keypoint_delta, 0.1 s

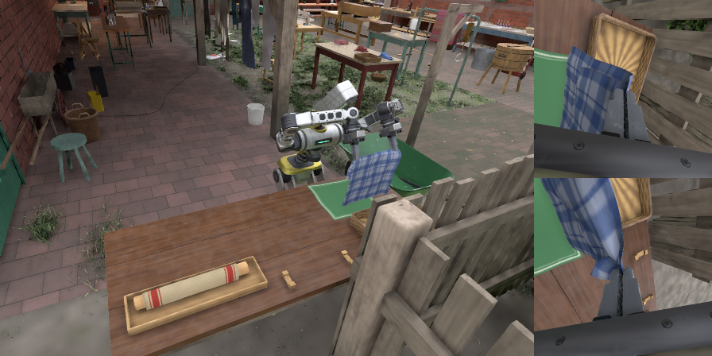R 456 744 1325, 15 83 -54, 36 -56 -75, 3. L 679 743 1434, 34 82 -46, 36 -56 -74, 2. Base. Camera 1079, 3 55 83, 100 -5 0

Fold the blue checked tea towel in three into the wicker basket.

R515493488502498497499503504 L515493489499501502502496496 B500500500
